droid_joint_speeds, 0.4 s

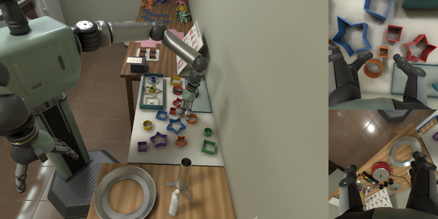R joints 145 38 -126 122 -70 36 76, 439 -204 356, 0 0 -100, 0 100 0, 126, tips 0 -75 145, 23 74 147, 0 74 147, -23 74 147. L joints 83 69 -102 73 -77 14 38, 455 525 64, -13 -18 -98, -56 83 -8, 48, tips 0 33 145, 23 -100 132, 0 -32 147, -23 -103 129. Torso joints 771. Base. Camera 860 -241 896, -41 58 -70, 79 61 5

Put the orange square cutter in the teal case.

[0.00, 0.00, 0.00, 0.00, 0.00, 0.00, 0.00, 0.00, 0.000, 0.000, 0.000, 0.000, 0.000, 0.000, 0.000, 0.000, 0.000, 0.000, 0.000, 0.000, -0.14, -0.01, 0.00, 0.00, 0.17, -0.03, 0.03, 0.71, 0.000, -0.013, 0.000, 0.000, 0.000, 0.000, 0.000, 0.016, 0.000, 0.000, 0.000, 0.000, 0.000, 0.000, 0.000, 0.000]
